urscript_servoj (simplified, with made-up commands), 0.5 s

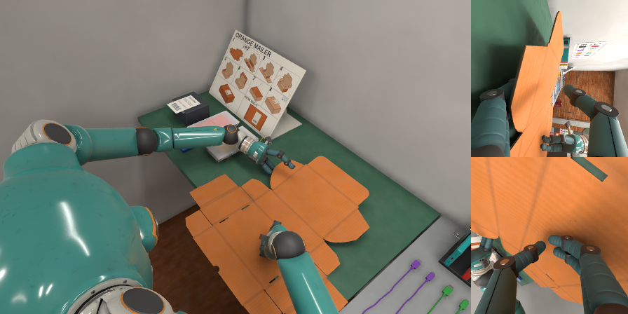R joints 68 69 -63 120 -114 46 33, 472 -112 21, 30 50 -81, -72 -44 -54, 7, tips 0 -14 146, 12 6 144, -12 13 146. L joints 64 33 -34 56 -53 46 -91, 674 36 59, 36 -91 -21, -1 -23 97, 47, tips 0 31 146, 12 -32 147, -12 -35 148. Torso joints 435. Base. Camera 84 -444 840, 43 57 -70, 81 -59 2
right: servoj([1.1788, 1.2022, -1.0973, 2.0957, -1.9848, 0.7994, 0.5834])
right: rq_move(241)
right: set_thumb([0.000, -0.014, 0.146])
right: set_index([0.012, 0.006, 0.144])
right: set_middle([-0.012, 0.013, 0.146])
left: servoj([1.1200, 0.5710, -0.5963, 0.9713, -0.9241, 0.8076, -1.5839])
left: rq_move(160)
left: set_thumb([0.000, 0.031, 0.146])
left: set_index([0.012, -0.032, 0.147])
left: set_middle([-0.012, -0.035, 0.148])
set_torso([0.435])
set_base([0.000, 0.000, 0.0000])

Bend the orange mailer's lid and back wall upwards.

right: servoj([1.1729, 1.2019, -1.1007, 2.0935, -1.9811, 0.7949, 0.5792])
right: rq_move(213)
right: set_thumb([0.000, -0.015, 0.146])
right: set_index([0.012, 0.031, 0.151])
right: set_middle([-0.012, 0.014, 0.146])
left: servoj([1.1531, 0.5819, -0.5529, 0.9803, -0.9381, 1.0274, -1.9183])
left: rq_move(166)
left: set_index([0.012, -0.030, 0.146])
left: set_middle([-0.012, -0.030, 0.147])
set_base([0.000, 0.000, -0.0002])
